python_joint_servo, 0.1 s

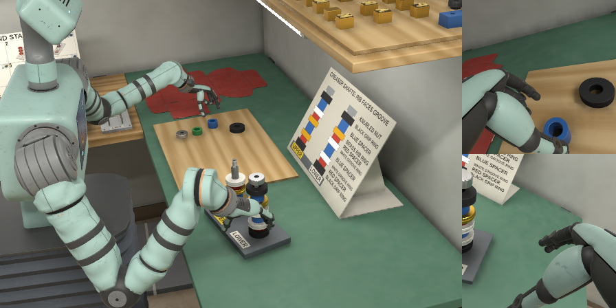R joints 21 13 11 129 77 -131 68, 440 -219 967, 0 34 -94, 100 0 0, 81, tips 13 -10 103, 18 89 104, 3 90 105. L joints 6 45 29 82 68 -74 44, 450 608 875, 25 -28 -92, -74 -67 0, 42, tips 13 -2 105, 13 -77 106, 5 -36 62. Torso joints 271. Base. Camera 293 -1304 1765, 10 87 -49, 99 -15 -6
right.servo_j([0.361, 0.226, 0.195, 2.248, 1.352, -2.289, 1.193])
right.gripper.move(0.081)
right.move_thumb(0.013, -0.010, 0.103)
right.move_index(0.018, 0.089, 0.104)
right.move_middle(0.003, 0.090, 0.105)
left.servo_j([0.111, 0.792, 0.505, 1.425, 1.178, -1.283, 0.769])
left.gripper.move(0.042)
left.move_thumb(0.013, -0.002, 0.105)
left.move_index(0.013, -0.077, 0.106)
left.move_middle(0.005, -0.036, 0.062)
torso.move(0.271)
base.move(0.000, 0.000, 0.000)

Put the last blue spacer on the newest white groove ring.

left.servo_j([0.118, 0.776, 0.491, 1.391, 1.145, -1.242, 0.738])
left.move_index(0.013, -0.077, 0.105)
left.move_middle(0.005, -0.037, 0.061)
